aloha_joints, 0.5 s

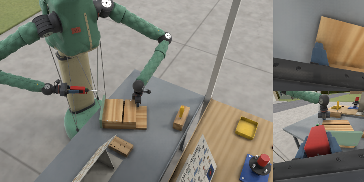R joints -38 64 -10 138 -35 15 -120, 387 -204 211, 46 88 -15, 89 -44 15, 42. L joints 53 45 -84 109 59 -79 -62, 639 168 36, 0 0 -100, 80 -61 0, 0. Torso joints 851. Base. Camera 1763 -688 1612, -57 42 -71, 58 81 2
[0.933, 0.785, -1.473, 1.897, 1.022, -1.378, -1.079, 0.00, -0.668, 1.120, -0.177, 2.416, -0.611, 0.260, -2.094, 0.38, 0.851, 0.000, 0.000, 0.000]

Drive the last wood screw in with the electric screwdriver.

[0.934, 0.784, -1.473, 1.896, 1.022, -1.379, -1.079, 0.00, -0.907, 0.867, -0.009, 2.330, -0.465, 0.480, -2.287, 0.29, 0.851, 0.000, 0.000, 0.000]
